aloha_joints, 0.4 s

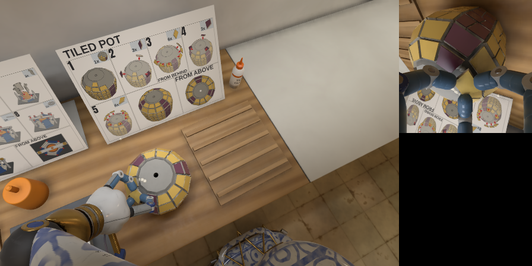R joints -52 45 -5 72 -28 79 5, 492 304 137, 24 -50 -84, 65 72 -24, 22, tips 0 -20 132, 16 10 132, -16 9 133. Torso joints 483. Base. Camera 357 241 713, 34 -22 -91, -44 -90 5
[-0.906, 0.777, -0.087, 1.254, -0.481, 1.378, 0.095, 0.16, 0.000, -0.020, 0.132, 0.016, 0.010, 0.132, -0.016, 0.009, 0.133, 0.483, 0.000, 0.000, 0.000]

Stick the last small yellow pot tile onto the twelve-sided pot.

[-0.900, 0.782, -0.093, 1.281, -0.488, 1.344, 0.110, 0.05, 0.000, -0.015, 0.129, 0.011, 0.006, 0.128, -0.009, 0.004, 0.128, 0.483, 0.000, 0.000, 0.000]
